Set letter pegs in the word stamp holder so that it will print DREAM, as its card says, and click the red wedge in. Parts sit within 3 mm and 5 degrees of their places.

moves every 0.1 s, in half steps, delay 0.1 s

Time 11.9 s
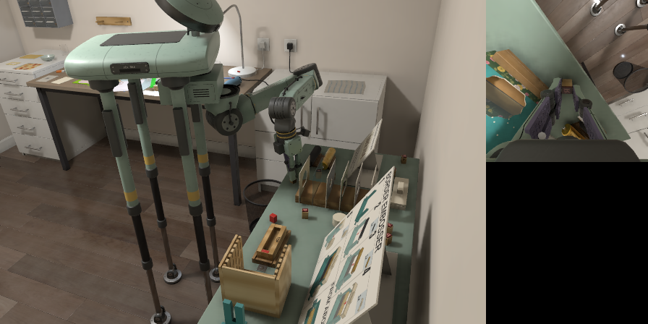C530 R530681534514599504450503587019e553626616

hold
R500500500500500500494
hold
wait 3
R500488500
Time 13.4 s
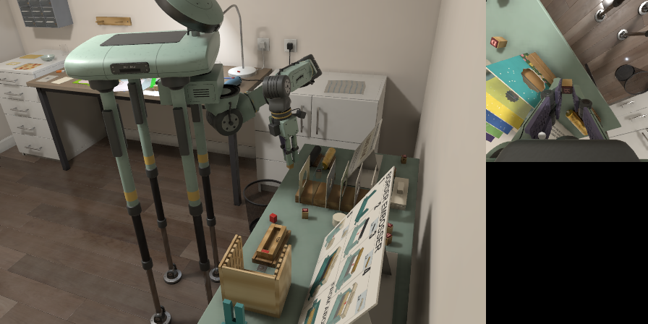C530 R525662529516599496448512585019e551617614

R425470406458484494500e514482425
R440476392457480499500e520494416
R462484381456478505500e527522405
R493494376461476511500e524532418
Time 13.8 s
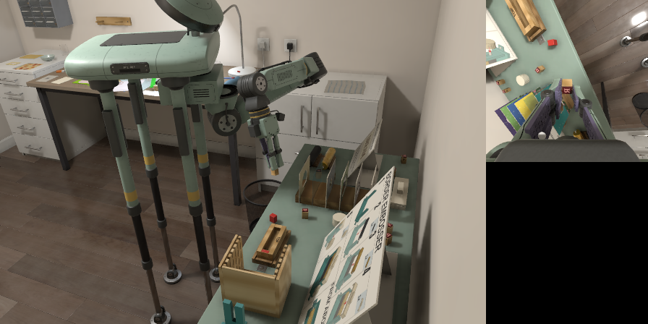C530 R512657509522594472439535571019e553612599

R514504375469476515500e518530430
R523510376486474518500e505508419
R516510374501474519500e495494392
R499510374519474516500e484502350
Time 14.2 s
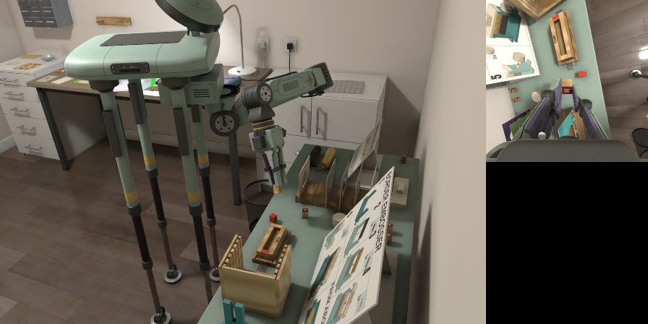C530 R514657484518591462424537553019e556616582

R484510375535474517500e463508319
R472512384545474514500
R467510392550474510500
R469518414544480505500e410496355
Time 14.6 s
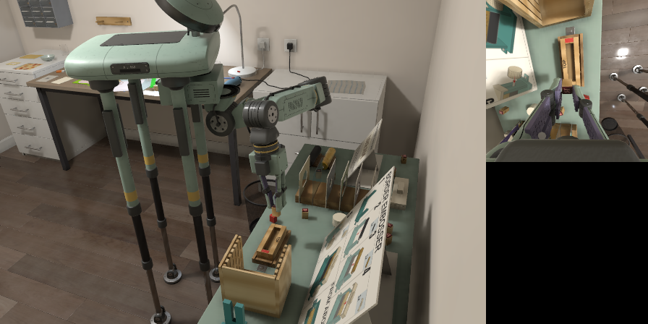C530 R510659460511599489412515545019e549616548

R474528432535484504500e418504386
R487534462518492501500e455512439
R496534485e485514476
R502524499500500500500
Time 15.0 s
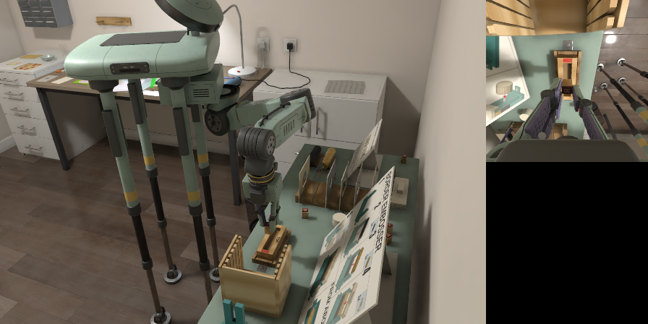C530 R506664448509599512408503538019e533617525

hold
hold
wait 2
R502508499
R500514500
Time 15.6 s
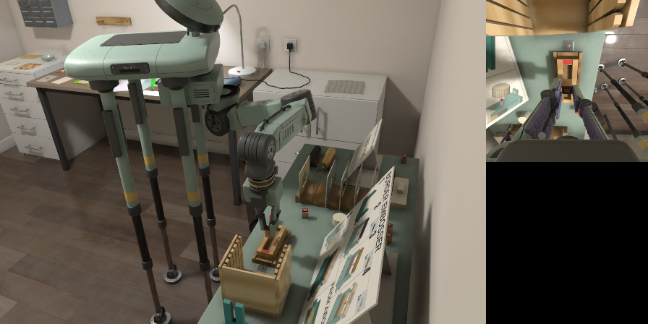C530 R506666448508599511408503538019e533618525

R500522500
R500524500
R500522500
R500518500
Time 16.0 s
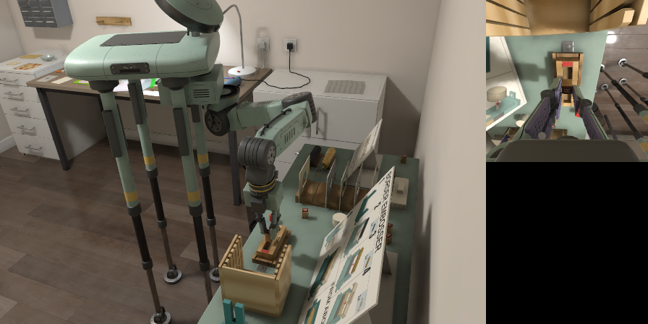C530 R506670448508599512408503538019e534620524

R500516500
R502516499
R502514499
R500510500
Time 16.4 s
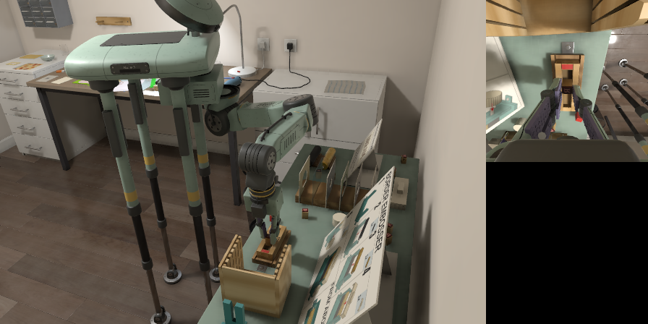C530 R506674448508599511408503538019e535622524

hold
hold
R500502500
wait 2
R500502500500502500511
hold
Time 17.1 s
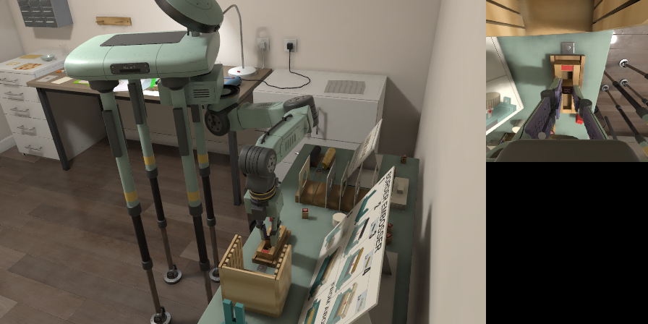C530 R506675448508599511408503538019e535622524

R500502500500500500500
hold
hold
hold
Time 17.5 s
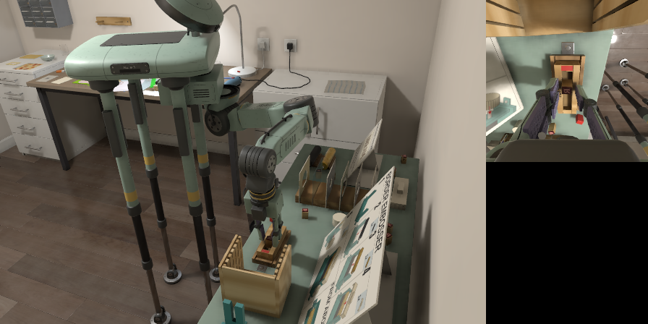C530 R506675448509599511408503539030e535623524

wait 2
R500484500500500500506e496486501
R501470502500504500500
R506462508498518501500
R512470516497536502500
R518478524495552504500
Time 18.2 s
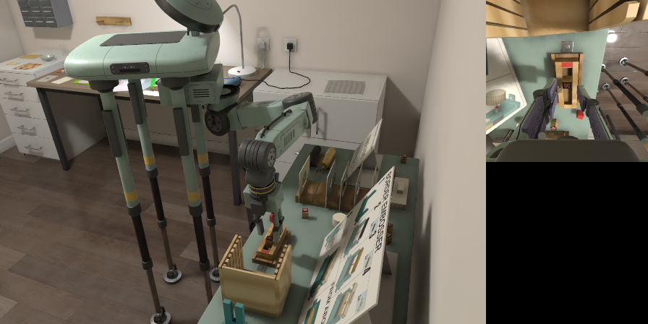C530 R506670449509599511410503543036e535620525

R519486529495562504500e533496541
R521490532497566502500e533498545
R523490531497566502500e532502543
R521492529498566501500e531510542
